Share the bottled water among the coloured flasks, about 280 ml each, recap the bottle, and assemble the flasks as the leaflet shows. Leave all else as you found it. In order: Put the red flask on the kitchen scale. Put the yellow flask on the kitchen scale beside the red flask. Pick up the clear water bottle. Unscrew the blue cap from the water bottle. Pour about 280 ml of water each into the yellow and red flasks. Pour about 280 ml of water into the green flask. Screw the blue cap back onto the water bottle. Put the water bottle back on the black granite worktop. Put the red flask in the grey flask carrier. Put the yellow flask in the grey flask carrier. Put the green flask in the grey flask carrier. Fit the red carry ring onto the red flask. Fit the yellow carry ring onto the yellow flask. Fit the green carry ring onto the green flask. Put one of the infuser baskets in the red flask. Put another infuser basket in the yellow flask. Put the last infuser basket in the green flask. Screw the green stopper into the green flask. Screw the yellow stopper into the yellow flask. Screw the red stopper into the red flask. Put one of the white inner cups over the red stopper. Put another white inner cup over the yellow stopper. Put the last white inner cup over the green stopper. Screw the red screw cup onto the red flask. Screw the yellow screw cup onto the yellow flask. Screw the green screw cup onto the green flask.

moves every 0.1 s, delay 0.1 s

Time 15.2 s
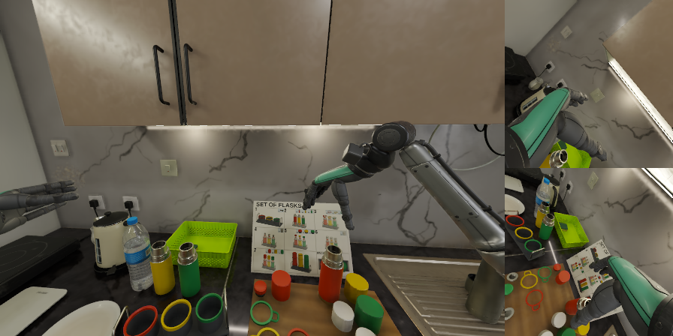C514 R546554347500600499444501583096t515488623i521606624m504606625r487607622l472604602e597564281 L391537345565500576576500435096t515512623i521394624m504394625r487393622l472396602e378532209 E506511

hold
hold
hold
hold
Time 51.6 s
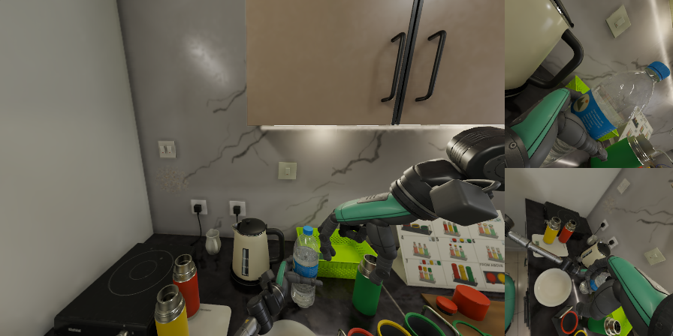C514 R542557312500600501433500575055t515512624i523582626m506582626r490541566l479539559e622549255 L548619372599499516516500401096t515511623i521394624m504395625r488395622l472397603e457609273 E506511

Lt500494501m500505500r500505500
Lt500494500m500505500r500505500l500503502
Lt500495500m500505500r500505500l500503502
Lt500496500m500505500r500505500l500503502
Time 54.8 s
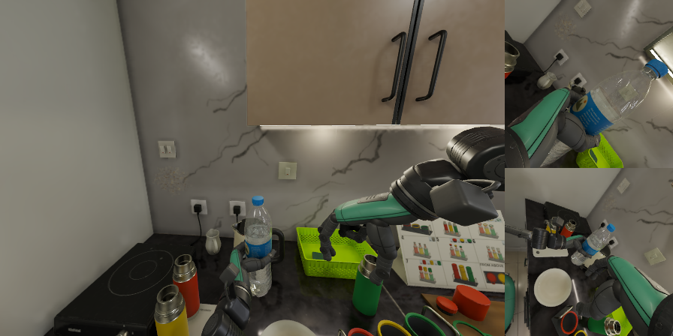C514 R542557312500600501433500575055t515512624i523582626m506582626r490541566l479539559e622548255 L504581354572501570570501428055t514486624i520410628m503422625r488416622l472412609e434619248 E506511

L484482493500494500500i500511501m501517496r500501500l500502500
L492489496
L498495499500499500500
Lr500499500
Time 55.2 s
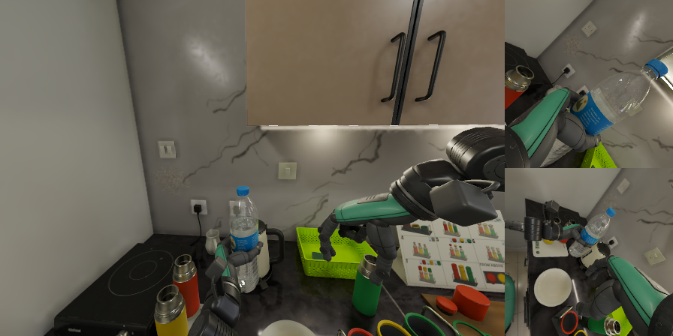C514 R542557312500600501433500575055t515512624i523582626m506582626r490541566l479539559e622549255 L498576352566500575575501434055t514486624i519409628m503422625r488416622l472414609e434619247 E506511

hold
hold
Lt505466493m501516496r500501500
L500497498
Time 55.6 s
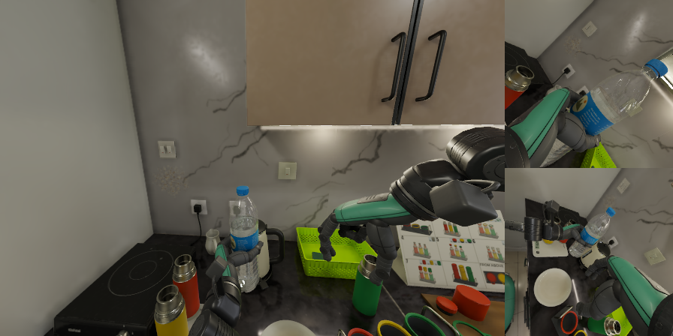C514 R542557312500600501433500575055t515512624i523582626m506582626r490541566l479539559e622549255 L498576352566500575575501434055t514486624i519409628m503422625r488416622l472414609e435619247 E506511

hold
L500497498i501511501r500499500
hold
hold
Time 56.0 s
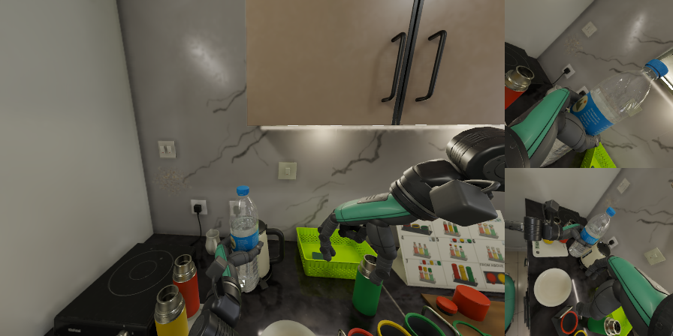C514 R542557312500600501433500575055t515512624i523582626m506582626r490541566l479539559e622549255 L498575352566500575575501434055t514486624i520409628m503422625r488416622l472414609e435619247 E506511

Lt506466493r500501500
B500504500
B500514501
Li500510501r500499500 B499528501
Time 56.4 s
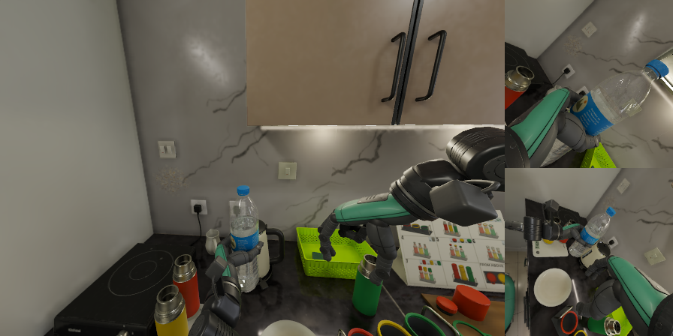C514 R542558312500600501433500575055t515512624i523582626m506582626r490541566l479539559e619549255 L498575352566500575575501434055t514486624i520409628m503422625r488416622l472414609e432619247 E506511

B498538502
B498541502
Lm501515496r500501500 B499535502
B500522501
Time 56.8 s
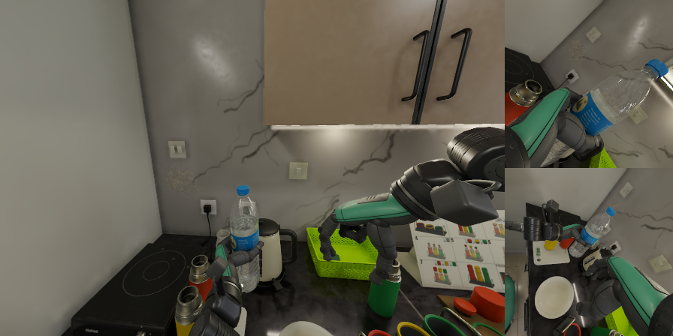C514 R542557312501600501433500575055t515512624i523582626m506582626r490541566l479539559e622549255 L498575352566500575575500434055t514486624i520409628m503422625r488416622l472414609e434619247 E506511

hold
Lr500499500
hold
hold
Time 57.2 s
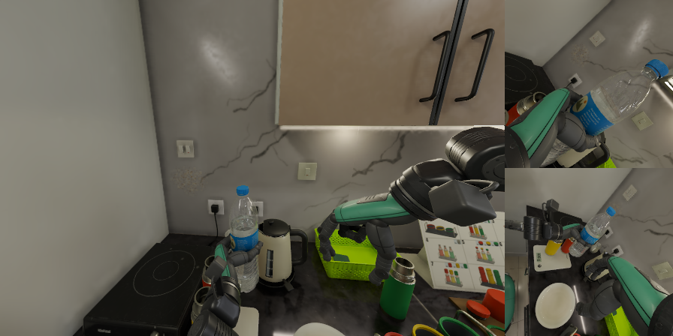C514 R542558312500600500433500575055t515512624i523582626m506582626r490541566l479539559e621549255 L498575352566500575575501434055t514486624i520409628m503422625r488416622l472414609e434619247 E506511

Lr500501500
hold
hold
Li501509501r500499500
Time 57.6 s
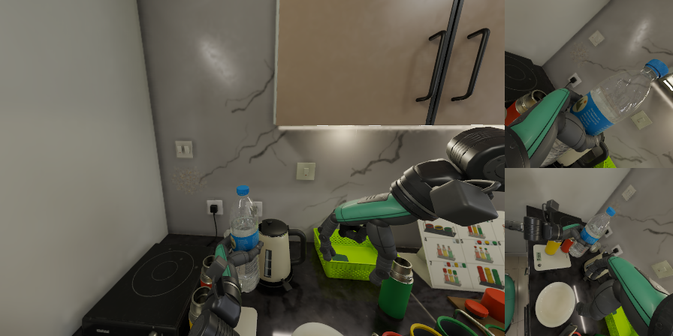C514 R542557312501600501433500575055t515512624i523582626m506582626r490541566l479539559e623549255 L498575352566500575575500434055t514486624i520409628m503422625r488416622l472414609e436619247 E506511

hold
hold
Lr500501500 E501506
E504527
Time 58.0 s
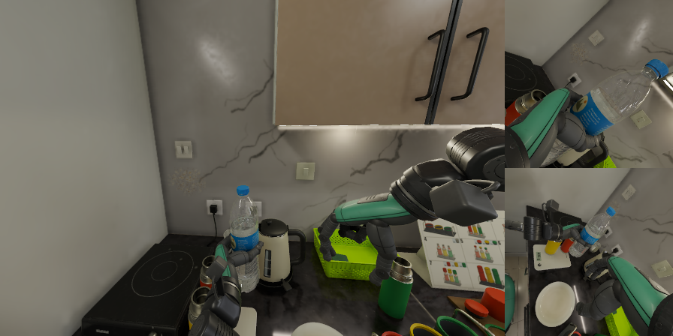C514 R542557312500600501433500575055t515512624i523582626m506582626r490541566l479539559e621549255 L498575352566500575575501434055t514486624i520409628m503422625r488416622l472414609e434619247 E506512

E508558
Lm501515497r500499500 E512586
E513598
E512587
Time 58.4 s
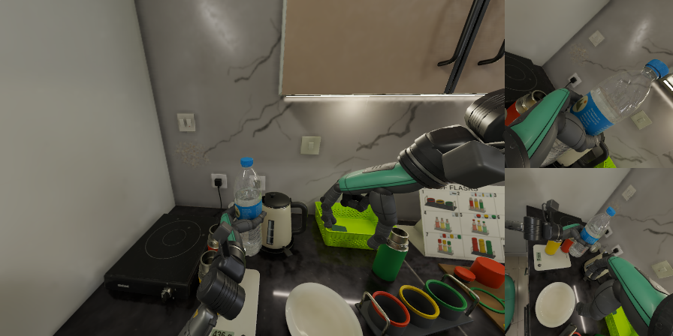C528 R545552311500600501436500577055t515512624i523582626m506582626r490541566l479539559e623543251 L502570352568500573573501432055t514486624i520409628m503422625r488416622l472414609e435614250 E508526

Lr500501500 E508557
hold
hold
Lr500499500
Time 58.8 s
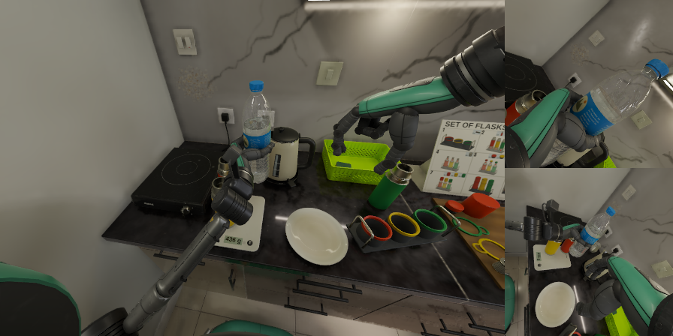C542 R547547311500600501439500579055t515512624i523582626m506582626r490541566l479539559e623538248 L506565354571500571571501429055t514486624i520409628m504422626r488416622l472414609e436609253 E510540

hold
hold
Lr500501500
R499499499500501500500t500501500m500499500
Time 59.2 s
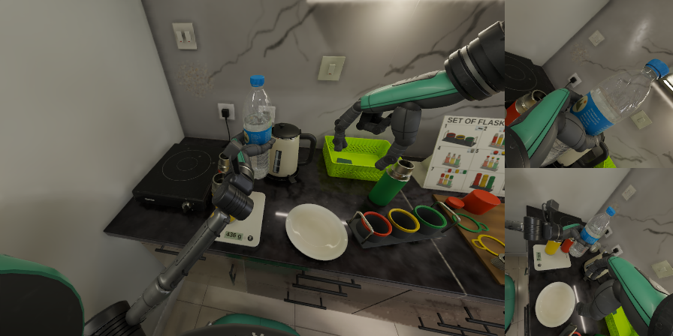C542 R547547311500600501439500579055t515512624i523582626m506582626r490541566l479539559e623538248 L506565354571500571571501429055t514486624i520409628m504422626r488416622l472414609e436609253 E510540

R496497500500505502500t501505500i500498500m500497500r500500499 L500500496502500502500
R493496502501511504500t500501500i500499500m500499500r500499500 L502503493504501505500r500499500
R490494503501515505500 L503506488507502508500
R489493503501517505500r500500501 L503508485510502509500
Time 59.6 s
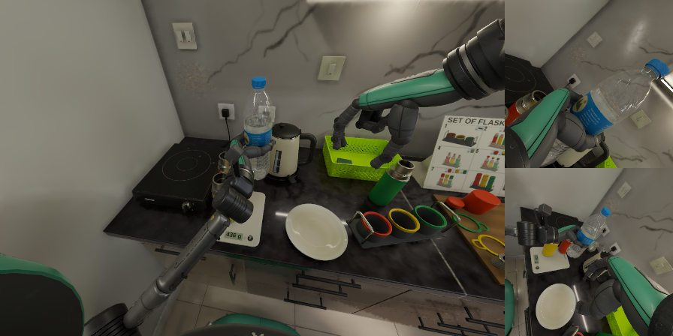C542 R545546312497600501448497585051t515514624i523581626m506580626r490540566l479539559e623537250 L507566352571500570570507429055t514486624i520409628m504422626r488416622l472414609e433608251 E510540

R488493503501518506500t500499500 L504509483511502510500r500501500
R488493503501518506500 L505509483512503511500
R488493503501518506500 L505509484512503511500e484497491
R488493504501518506500 L504510485511502510500m501514497r500499500e484496493
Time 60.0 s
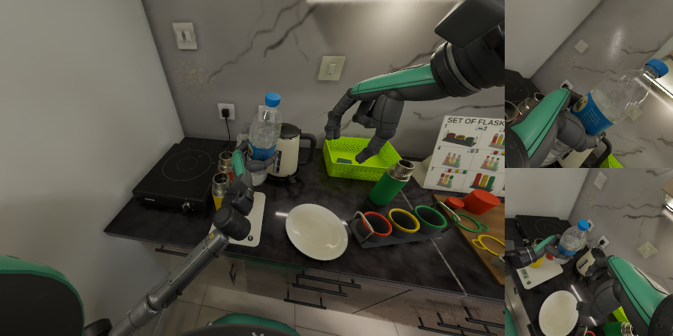C542 R540543314489599504472493596053t515513624i523581626m506581626r490540566l479539559e620536255 L509571345574499567564529429055t515486624i520409628m504422626r488416622l472414609e427608245 E510540

R488493504501518506500 L503507487508502508500e488497495
R488493503501518506500 L502504491506502506500e492498497
R488493503501518506500 L501501495503501504500r500501500e495499499
R488493503501519506500 L501500498501500502500e498499500
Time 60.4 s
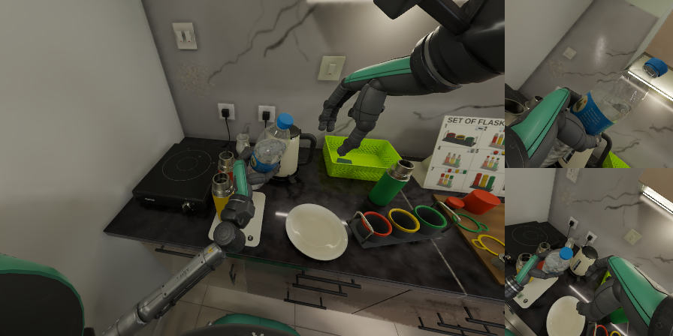C542 R535540316481598509499490600053t515513624i523581626m506581626r490540566l479539559e616533262 L511574340576500565559544432056t516486624i520409628m504422626r488416622l472414609e424607244 E510540

R488493503501519506500 L500498499
R488492503502518506500 Lr500499500
R488493503501518506500e485487517
R487493503501518506500e486478512
